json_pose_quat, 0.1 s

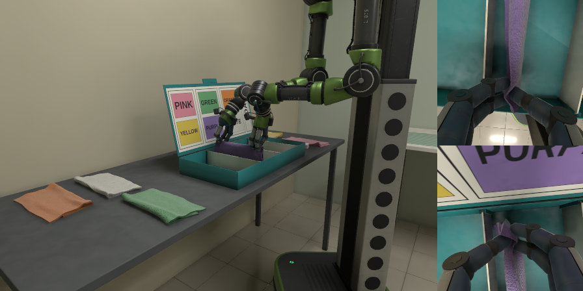R 506 -110 109, 26 -22 -94, -60 -80 1, 0, tips 0 -6 141, 12 8 144, -12 9 144. L 350 6 109, 14 -8 -99, -60 -80 -2, 0, tips 0 7 142, 12 -8 145, -12 -8 145. Base. Camera 470 1187 399, 4 -97 -23, -100 -4 0
{"right": {"position": [0.506, -0.110, 0.109], "rotation": [0.062, 0.934, -0.312, 0.161], "gripper": 0.000, "thumb": [0.000, -0.006, 0.141], "index": [0.012, 0.008, 0.144], "middle": [-0.012, 0.009, 0.144]}, "left": {"position": [0.350, 0.006, 0.109], "rotation": [0.015, 0.946, -0.315, 0.078], "gripper": 0.000, "thumb": [0.000, 0.007, 0.142], "index": [0.012, -0.008, 0.145], "middle": [-0.012, -0.008, 0.145]}, "base": [0.000, 0.000, 0.000]}

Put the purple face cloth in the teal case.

{"right": {"position": [0.497, -0.123, 0.095], "rotation": [0.061, 0.934, -0.311, 0.162], "thumb": [0.000, 0.012, 0.130], "index": [0.012, -0.008, 0.136], "middle": [-0.012, -0.008, 0.136]}, "left": {"position": [0.340, -0.007, 0.094], "rotation": [0.016, 0.946, -0.315, 0.079], "thumb": [0.000, -0.014, 0.129], "index": [0.012, 0.011, 0.135], "middle": [-0.012, 0.011, 0.135]}}
